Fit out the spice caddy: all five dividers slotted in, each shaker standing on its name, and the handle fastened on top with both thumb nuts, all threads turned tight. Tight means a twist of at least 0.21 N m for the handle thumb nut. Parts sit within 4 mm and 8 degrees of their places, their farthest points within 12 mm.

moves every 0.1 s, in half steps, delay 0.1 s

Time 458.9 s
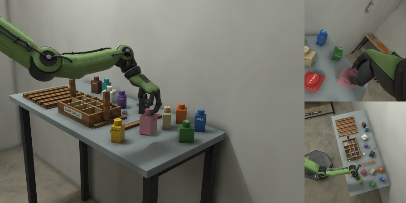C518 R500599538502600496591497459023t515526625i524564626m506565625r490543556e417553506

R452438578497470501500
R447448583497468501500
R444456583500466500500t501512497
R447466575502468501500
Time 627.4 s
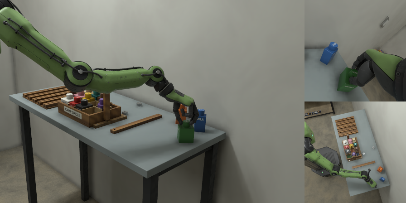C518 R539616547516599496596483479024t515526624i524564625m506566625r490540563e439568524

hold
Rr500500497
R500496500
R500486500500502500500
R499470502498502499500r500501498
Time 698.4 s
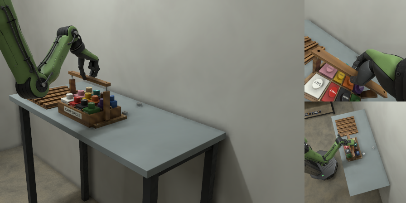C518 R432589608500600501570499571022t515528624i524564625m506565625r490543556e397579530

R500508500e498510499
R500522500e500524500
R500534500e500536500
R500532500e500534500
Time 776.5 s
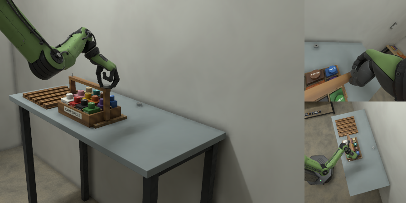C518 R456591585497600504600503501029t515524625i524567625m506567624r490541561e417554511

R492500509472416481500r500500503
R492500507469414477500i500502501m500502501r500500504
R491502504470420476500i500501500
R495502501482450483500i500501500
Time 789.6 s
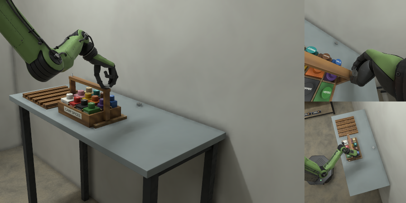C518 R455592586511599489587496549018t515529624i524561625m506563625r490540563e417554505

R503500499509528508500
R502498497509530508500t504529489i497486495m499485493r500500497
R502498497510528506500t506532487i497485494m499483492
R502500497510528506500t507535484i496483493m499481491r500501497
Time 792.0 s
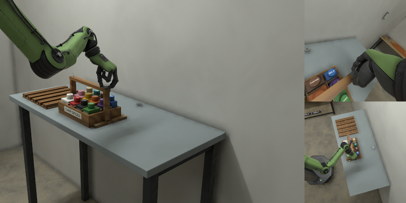C518 R456591585494599510596508474021t506526623i524561624m505564624r489543556e417553514

Rt505495501i500508501m500506501r500498504
Rt507497502i500509501m501503501r501497506
Rt507499501i500506500m502502500r501498508
Rt505501501i500502500
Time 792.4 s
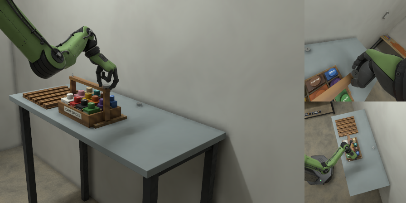C518 R456591585494599511596509474032t511522624i524569625m505569625r490540560e416554515

Rr500500504
hold
Rt501500500r500500502
R500498500498496499500
R500498500494470494500
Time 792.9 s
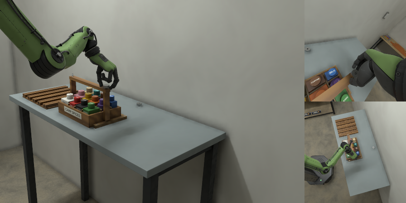C518 R456591585494599510596509474032t514523625i524570625m506570625r490540565e416554515

R499500502490444489500
R496500502485428486500
R495498504480426483500
R494500506475424483500
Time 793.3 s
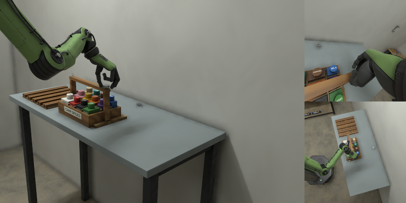C518 R456591585498600502600502506032t515523624i524570625m506570625r490540566e417554510

R495500509475430483500
R497500505484456488500
R499500502494482494500
hold
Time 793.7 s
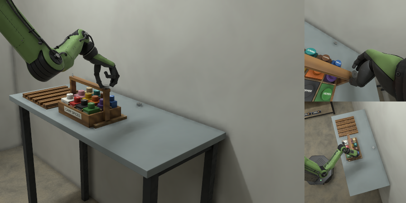C518 R455591586511599488587496549032t515523624i524570625m506570625r490540566e417553505

hold
R498500499t500505500i500497500m500496500
R498500496i500496500
R498500496t500502500i500496500m500496500
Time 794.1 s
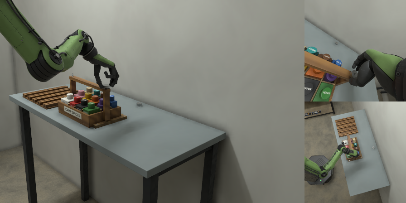C518 R455591585512599488586496551029t515524625i524568625m506568625r490540566e417553505

Rt500499500i500496500m501496500
Ri500496500m501496500
Ri500496500m500496500
Ri500496500m500501500
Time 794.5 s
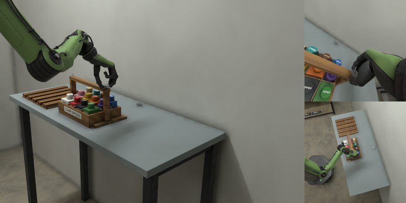C518 R455591585512599488586496550024t515524625i524563625m507564625r490540566e418553504

Ri500496500m500501500
R498500499500502500500i500498500
R499500497502512504500t501515497i499494498m500493498r500500499
R501500498508522507500t502524493i498490496m499488496r500500497
R501500498509526508500t502519495i498492497m499491497
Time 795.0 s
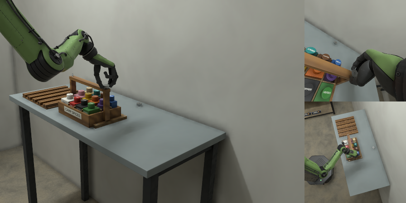C518 R455591585510599489589496546020t515527624i524561625m507563625r490540566e418553505

R502500497510528506500t502521494i498490497m499490496r500500497
R502500497510528506500t504524492i498489496m499488495r500500497
R502500497510528506500t505528489i498488495m499486493
R500500496510528506500t507532487i497486494m499484492r500500497
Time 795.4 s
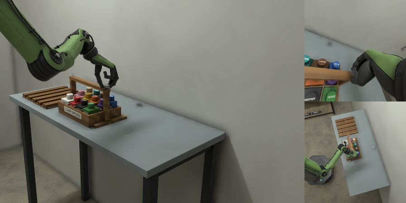C518 R455591585503600496596498528018t512528624i524559625m506563625r490540562e417553507

R501500494510530506500t509535485i497486494m499482491r500500497
R501500494508530507500t510536484i497485494m499480491
R501500494508530507500t511536484r500501497
R501498494508530507500t512535484
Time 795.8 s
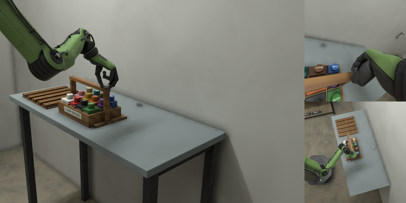C518 R455592585499600502600501508016t510530623i524558625m503562624r490540559e417554508

R503498495506530506500
R502498497506528506500i496484493r500501499
R501498494506528506500
R501498494504530505500t516535484r500502499
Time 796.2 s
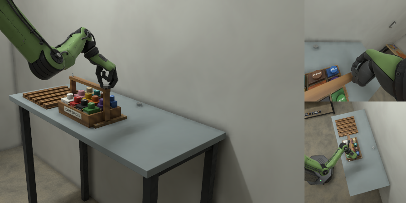C518 R455591585496600508599505489015t508530623i525557624m503562625r490542556e417554511

R501498494503530506500
hold
Rt519535484
R499498495499504502500
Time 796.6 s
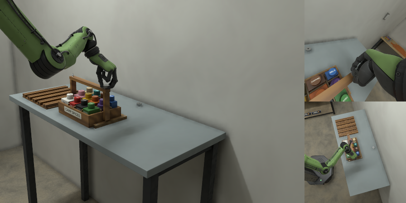C518 R455591585495599510597508475014t506530623i525557624m503563625r490543556e416554514

hold
Rt521535483i495485492
Rt516527490i496488494m502484493
Rt506510498i498496499m501495498
Rt500499500i500501500m499500500
Rt500498500i500502500m499502500
Rt501497500i500503500m499503500
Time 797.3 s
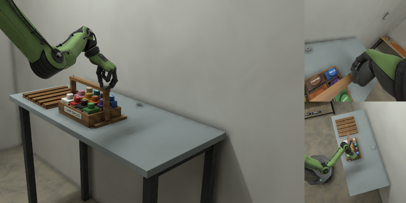C518 R455591585494599510596508474017t506529623i526557624m504564625r490543556e416554514

Rt501497500i500504500m500504500
Rt505494500i499509500m501506500r500498504
R499500502t506496501i499511500m502503500r500497506
Rt506498501i498508500m503502500r500498507
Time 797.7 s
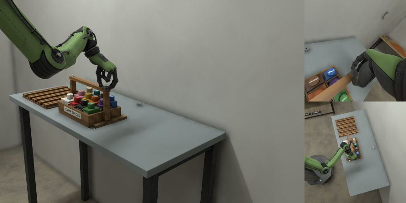C518 R456591584494599510596508473026t507525623i526563625m503568625r490543556e416554514

Rt504500501i498503501r500499506
Rt503501500r500500504
Rt502501500r500500503
Ri500499500
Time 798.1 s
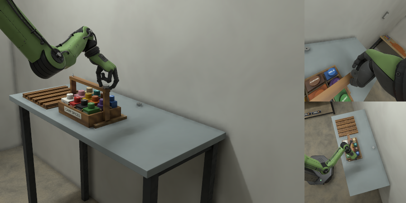C518 R456591584494599510596508473033t514523624i524571625m506570625r490540564e416554514

hold
hold
R500500500496470495500
R499498502490440489500
R498498503483426485500
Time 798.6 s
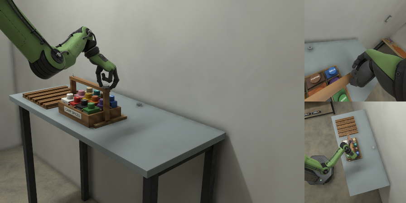C518 R455591585495600507599506486032t515524624i524570626m506570625r490541566e417554513

R497498505479426485500
R494500506475426483500
R493502508475430483500
R495502504484454488500
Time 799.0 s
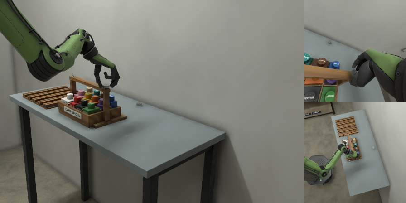C518 R455591585507599491593497538032t515524624i524570626m506570625r490541566e418553507

hold
hold
R499500502
hold
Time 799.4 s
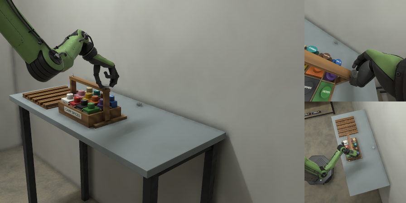C518 R455591585512599488586496550032t515524624i524570626m506570625r490541566e418553505

hold
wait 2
R499500502
hold
hold
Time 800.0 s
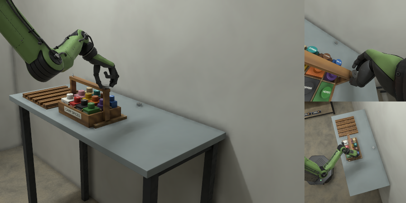C518 R455591585511599488586496550032t515524624i524570626m506570625r490541566e417554505

hold
R501498498t500504500i500494500m500496500
hold
R499498497t500504500i500494500m500496500
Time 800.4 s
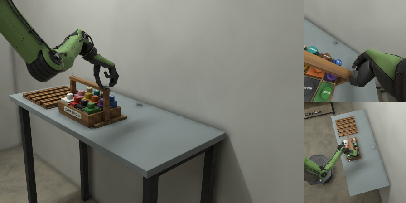C518 R455591585511599488586496550028t515525624i524568626m506568625r490541566e417554505

Rt500499500i500494500m500496500
R501500498t500498500i500494500m500496500
Ri500494500m500496500
Ri500499499m500495500
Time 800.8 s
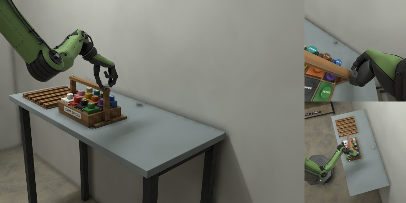C518 R455591585512599488586496550023t515524624i524561626m506564625r490541566e418553505

Rt500501500i499498499m501500500
Rt501516496i498491497m500494497r500500499
R498500499505510503500t503530491i497484495m499488494r500500497
R501500498509522505500t503530490i497483494m499486494
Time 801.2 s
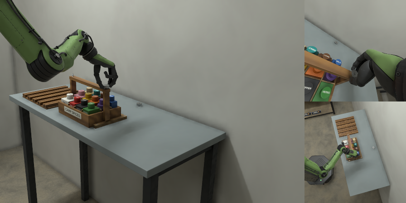C518 R455591585512599488587496550020t515526624i524560626m506562625r490541565e418553505

R501498498509528508500t502526491m499487494r500500497
R502500497509528508500t503527490m500487494r500500497
R502500497510528506500t505531488i496483493m499485493
R501498494510528506500t507535486i496482492m499483492r500500497
